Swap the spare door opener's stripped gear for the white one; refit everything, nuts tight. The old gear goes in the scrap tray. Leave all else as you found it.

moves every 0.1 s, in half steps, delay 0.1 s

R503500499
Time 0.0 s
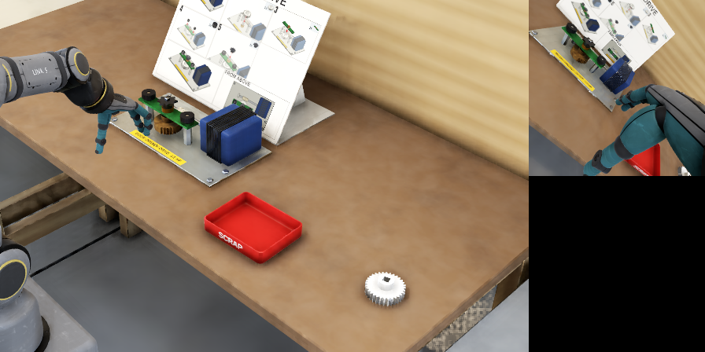C536 R441724588500600500573500569081t513490603i520589604m505590605e399656496

hold
Ri501500500
Rm501500500
Ri502500500m502500500
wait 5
R502494501
R502480501e500482500
R502462501e500464500
R501452498e500448500
R501456498e500452500
R501472498e500468500
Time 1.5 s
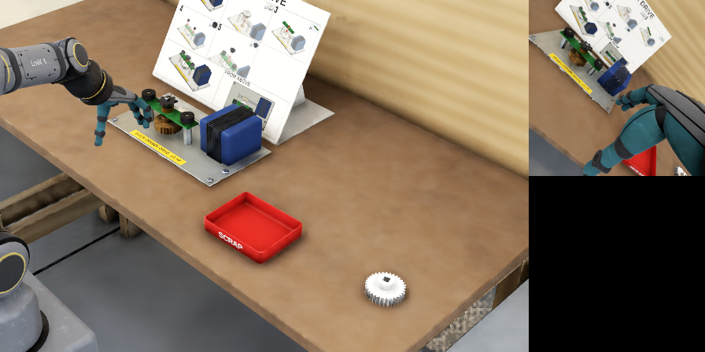C536 R441719588500600500573500569081t513490603i520589604m505590605e399652496

hold
hold
hold
hold
B502504500
B505512500
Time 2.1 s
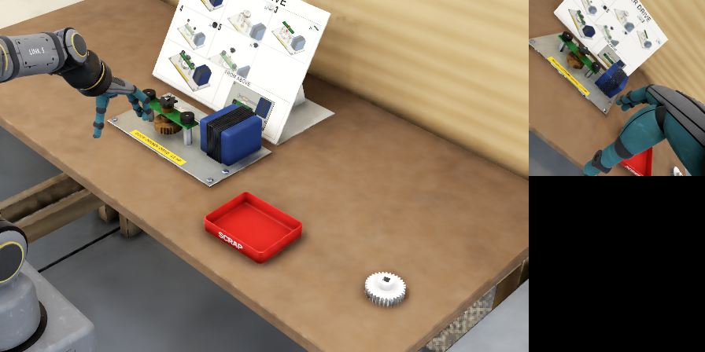C536 R441716588500600500573500569081t513490603i520589604m505590605e399648496

B510523500
B514534500
B519543500
B522551500
B525557500
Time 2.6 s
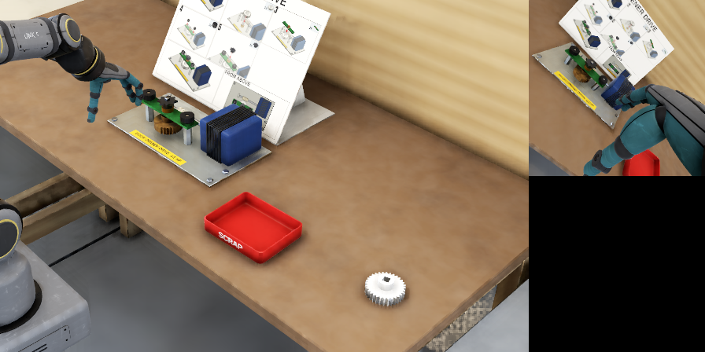C536 R435716603500600500573500569081t513490603i520589604m505590605e394648509

B527562499
R501500503 B529565499
B529567500
B528566500
B527563500
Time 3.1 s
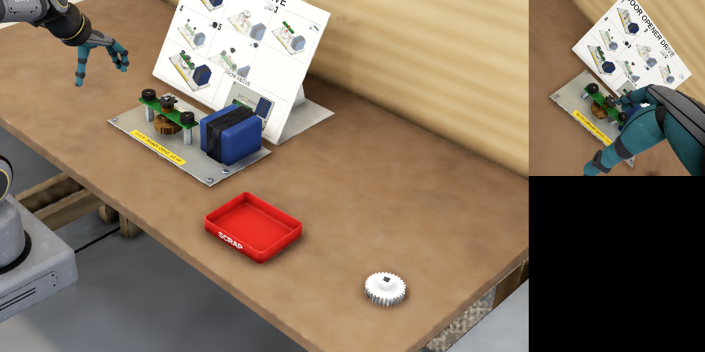C536 R424716636500600500573500568081t513490603i520589604m505590605e383648541

B525558500
B522551500
B519544499
B515535499
B511525500
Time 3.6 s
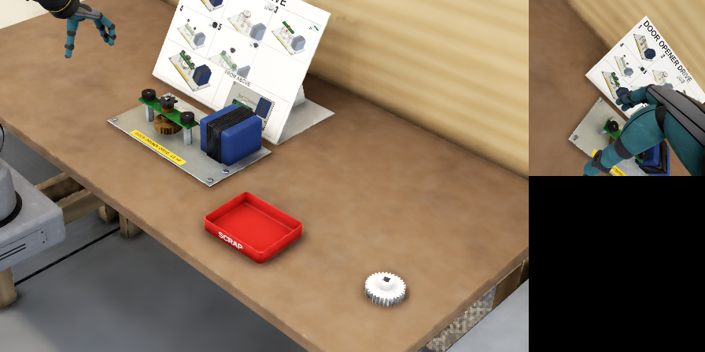C536 R414716663500600500573500568081t513490603i520589604m505590605e373648570

B506513500
hold
hold
hold
hold
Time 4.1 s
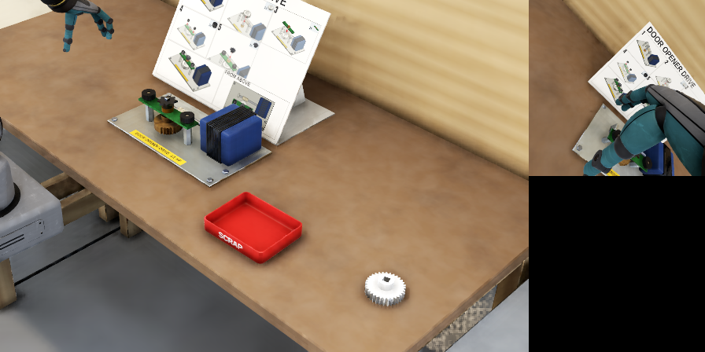C536 R413716668500600500573500568081t513490603i520589604m505590605e370648577

hold
hold
R511502497t500502501i500495501m500497500
R523508494500498500500t500508501i500489501m500492500
R548516486500488500500t500512501i500486501m500488500
R566524480500478500500t500512501m500488500
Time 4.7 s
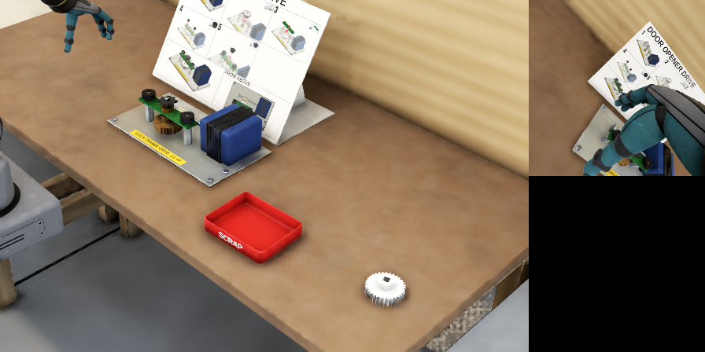C536 R413716668500600500573500568081t513491604i520584605m505587605e371648577

R583528475499462502500i500496500m500495500
R588532473499450502500t500506499i500498500m500495500
R593532471500442500500t500507500i500493500m500493499
R596532471501436498500t500495499i500499500m500497500
R598532471503432499500t500499499
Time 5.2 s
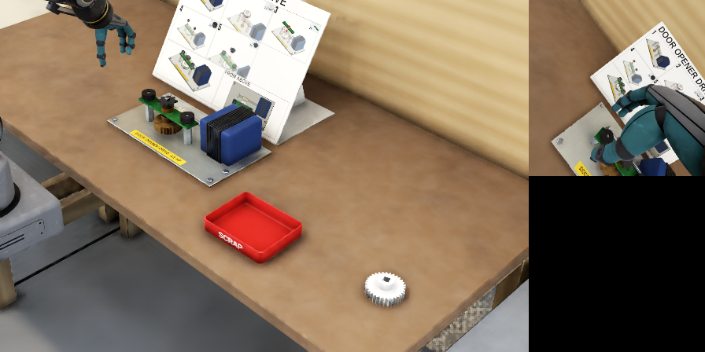C536 R429722663499600499552502586055t513506605i520573606m505574605e376648580

R594530474503436499500t501517498i499493499m500492499
R591530477503444499500t500497499i500502499m500501500
R578526479503460499500t500499500i500502500
R564522481503474499500t499492500
R546516485501486498500
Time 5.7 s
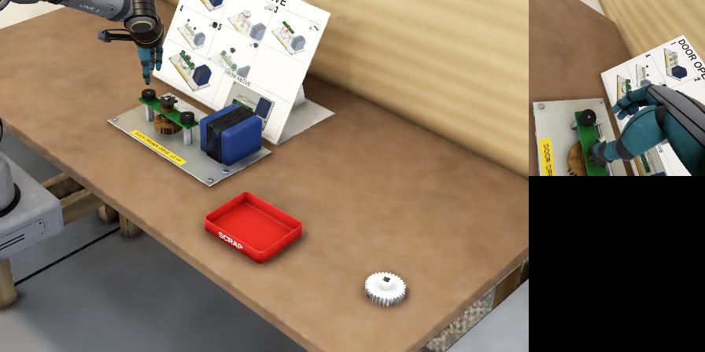C536 R448729657499600499512501599051t513508605i520571605m505571605e389651591

R532510490t500499500
R519506494
hold
hold
hold
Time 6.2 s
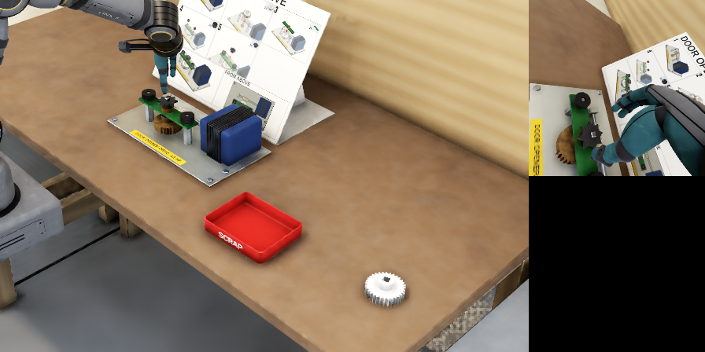C536 R455731655500600500505500600056t513505605i520573606m505573605e395653594

R500518500500496500500
R499538502500492500500
R502552501500490500500
R502552501500492500500t500502500i500498500m500497500
R502540501500494500500t500504500i500496500m500495500e515512519
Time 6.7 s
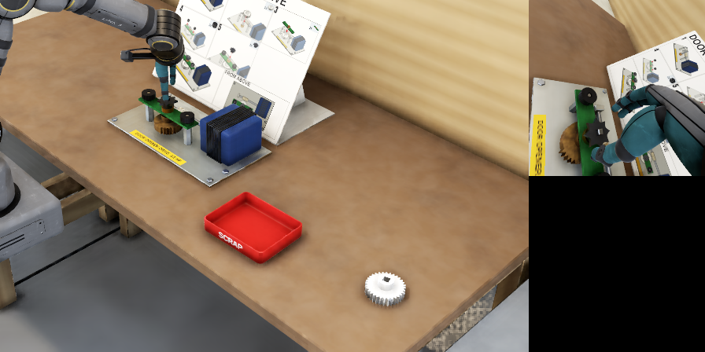C536 R455737655500600500501500600056t513505605i520573606m505573605e397654595

R500530500
R500518500t500504500i500496500m500495500
R501510498t500504500i500495500m500495500
R500504500t500504500m500495500
Rt500504500i500495500m500495500
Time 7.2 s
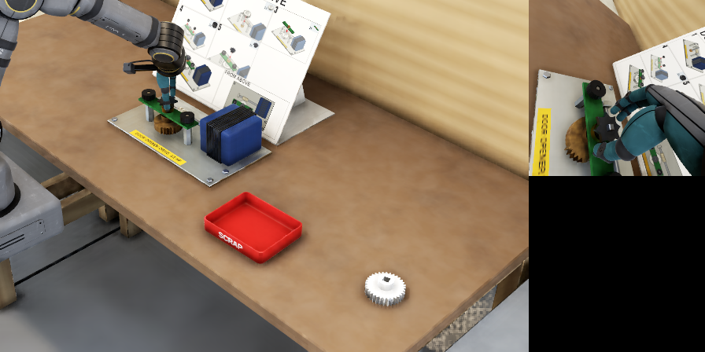C536 R455743655500600500499500600044t513510605i520567606m505566605e399656598

Rt500504500i500495500m500495500
Rt500499500i500495500m501500500
Rt500503500i500499500m500499500
Rt501509499i500497499m500497499
R501498498t501515498i500495499m499494498
R501494498t501515498i499494499
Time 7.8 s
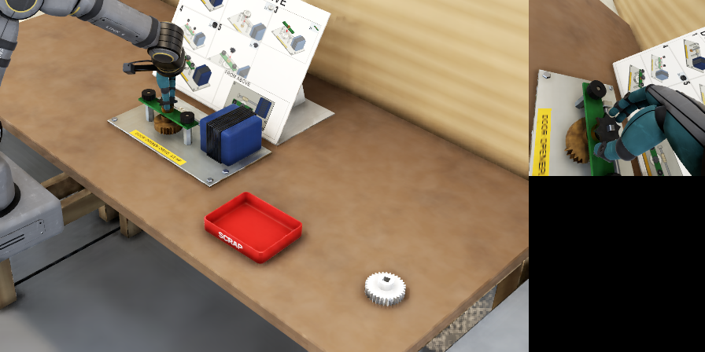C536 R455743655500600500499500600040t512511605i520564606m505563605e399656598

R501488498t501515498i499492499m500492499
R502480501
R502466501
R504456497m500492498
R514454485500504500500
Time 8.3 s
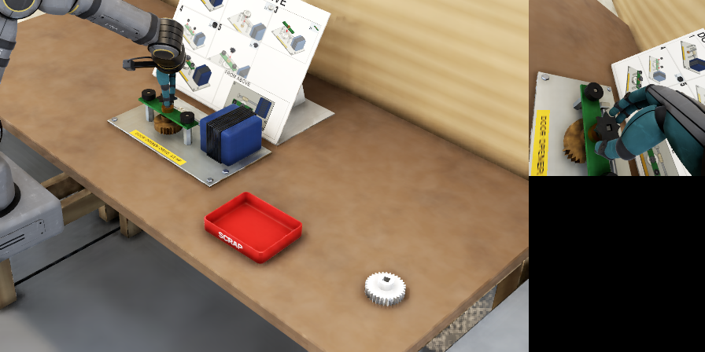C536 R455740655500600500499500600038t513513605i520564605m505562606e398655597

R531462471500508500500
R561476446500524500500
R588490426501546503500
R613500412499576502500
R626502407500602500500
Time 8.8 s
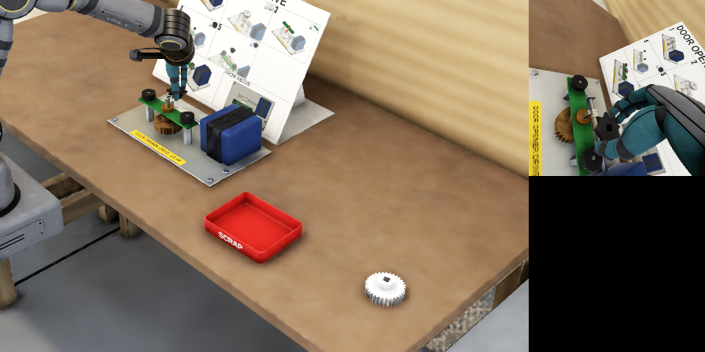C536 R464733648500600500511500599038t513513605i520564605m505562606e398654594

R634504409498624499500
R635504416498636499500
R635504425498640499500e515534571
R635502434499638497500e523560604
R629500445500626496500e534588618
